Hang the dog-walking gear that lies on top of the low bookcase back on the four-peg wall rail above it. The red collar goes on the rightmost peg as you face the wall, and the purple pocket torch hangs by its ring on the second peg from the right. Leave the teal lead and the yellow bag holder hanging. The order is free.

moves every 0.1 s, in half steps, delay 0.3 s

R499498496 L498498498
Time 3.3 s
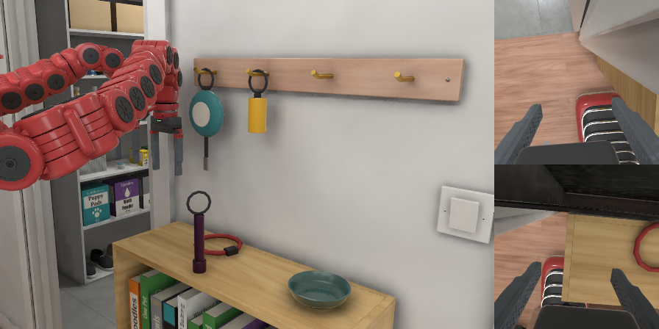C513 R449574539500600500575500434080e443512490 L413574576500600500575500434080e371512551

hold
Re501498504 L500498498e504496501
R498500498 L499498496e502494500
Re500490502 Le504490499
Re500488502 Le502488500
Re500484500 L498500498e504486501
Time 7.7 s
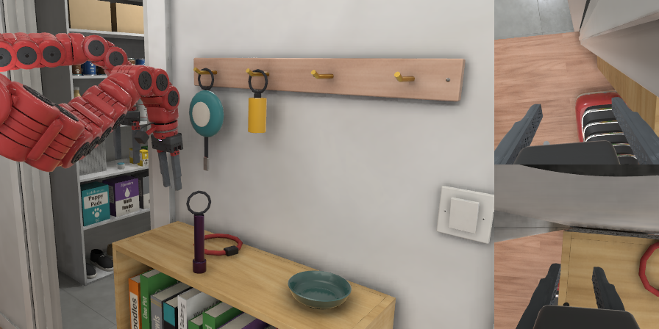C513 R453589541511598515574502433036e416534491 L414574576500600500575500434080e372495550

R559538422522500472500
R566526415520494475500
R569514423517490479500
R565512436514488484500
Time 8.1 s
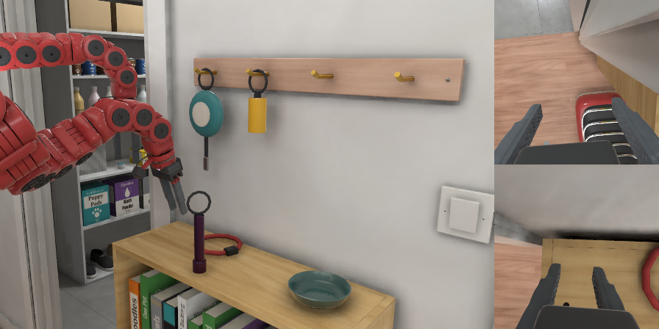C513 R459602533524593528572502430036e402551484 L414574576500600500575500434080e372496550

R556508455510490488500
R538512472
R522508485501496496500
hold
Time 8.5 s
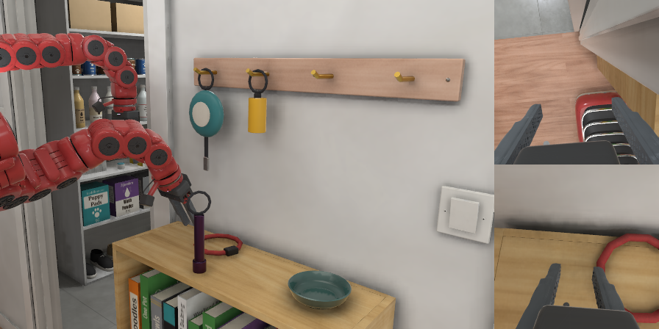C513 R471606520532586539576501435036e404557476 L413574576500600500575500434080e372496550

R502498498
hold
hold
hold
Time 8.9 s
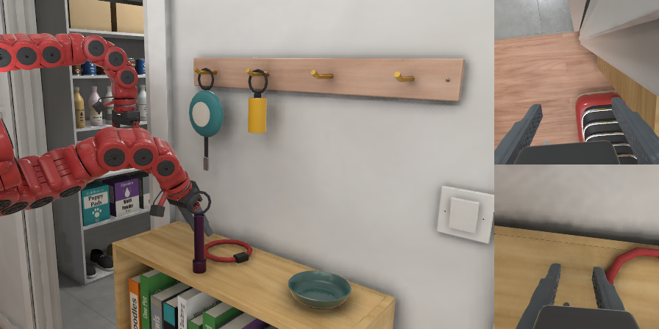C513 R475608518533585541578500437036e406559474 L414574576500600500575500434080e372496550

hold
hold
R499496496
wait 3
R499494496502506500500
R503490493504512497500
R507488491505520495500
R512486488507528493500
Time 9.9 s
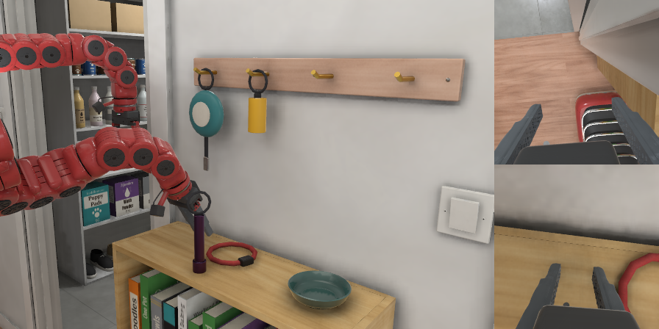C513 R475607518533585541578500437036e406559474 L413574576500600500575500434080e372496550

R520486485509536491500
R527488480510540488500
R535490477508540487500e480502503
R544494471506540487500
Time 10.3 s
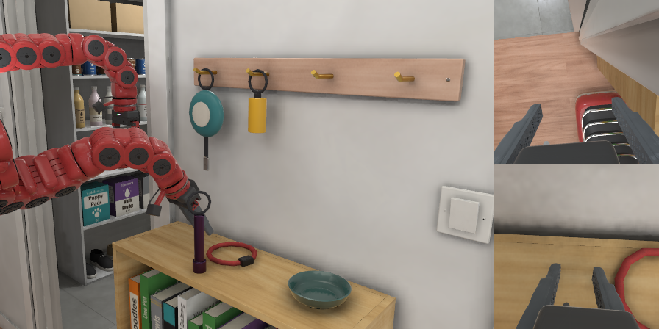C513 R476606517539583539571500429036e402559474 L413574576500600500575500434080e372496550

R550502470504538489500
R548512469505534491500
R537514476505524493500
R523514480503516495500
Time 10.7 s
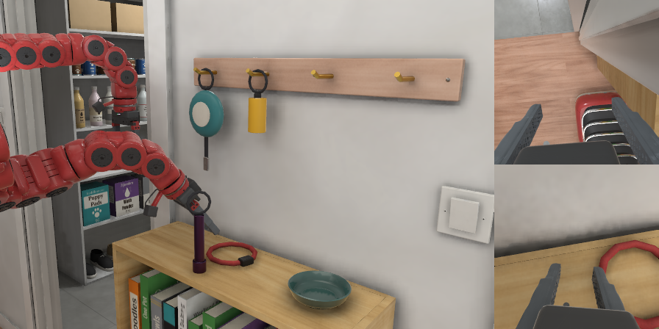C513 R483604512555578530549500413036e399560475 L413574576500600500575500434080e372495550

R508512489
R503506493
hold
hold
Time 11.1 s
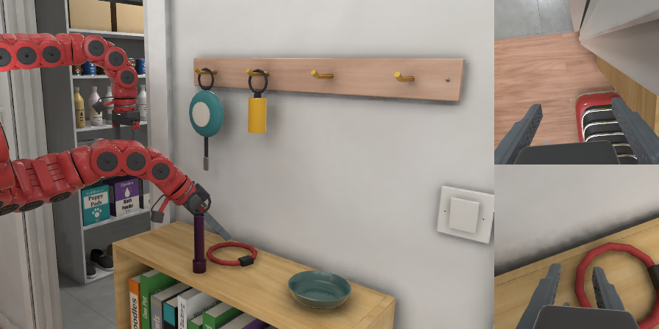C513 R489606509562575524536500407036e401562474 L414574576500600500575500434080e372495550

hold
R500500498
R500502498
R500506498
R500508498
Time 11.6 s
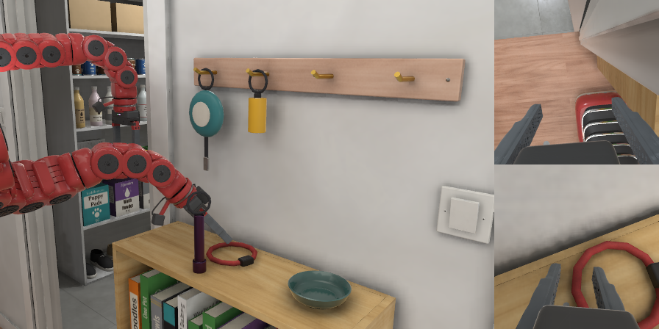C513 R490608508562575523535500406036e401563474 L414574576500600500575500434080e372495550

R500508498
R502508498
R502508498
R502508498
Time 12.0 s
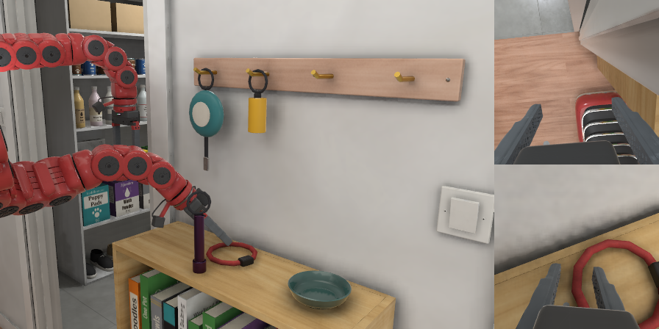C513 R490609509562575523535500406036e401563473 L413574576500600500575500434080e372495550

R500508498
R498510498
R498510498
R498510498
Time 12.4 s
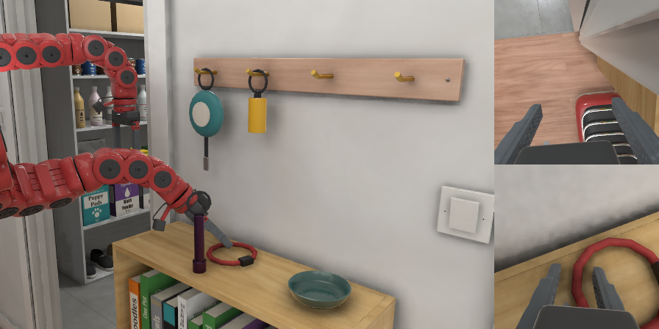C513 R490611509562575523535500406036e402565473 L414574576500600500575500434080e372495550

R500498498
hold
hold
hold
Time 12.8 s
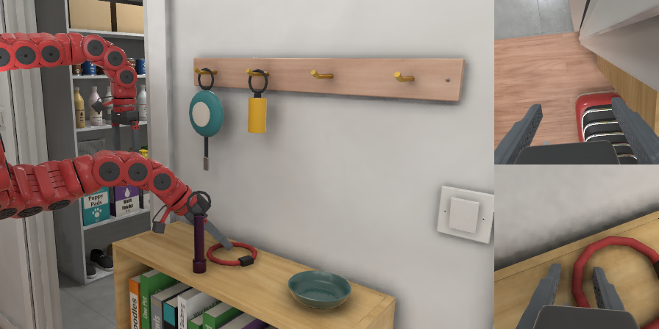C513 R490612509563574524535500406036e402565473 L413574576500600500575500434080e372495550

hold
hold
R498498498500500500496
hold
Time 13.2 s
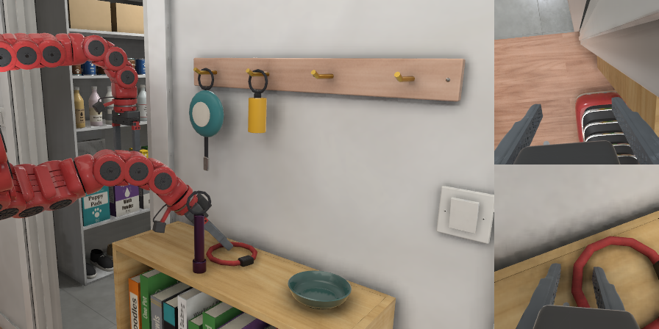C513 R490612509562575523535500406036e402565473 L414574576500600500575500434080e372495550

R498498498500500500496
R499498496500500500496
hold
R499498496500500500496
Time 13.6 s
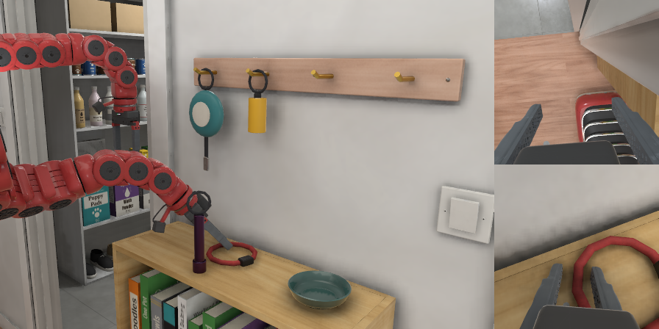C513 R490612509562575523535500406032e402565473 L413574576500600500575500434080e372495550

R500498498500500500496
hold
R500498498500500500496
hold
R500498498500500500496
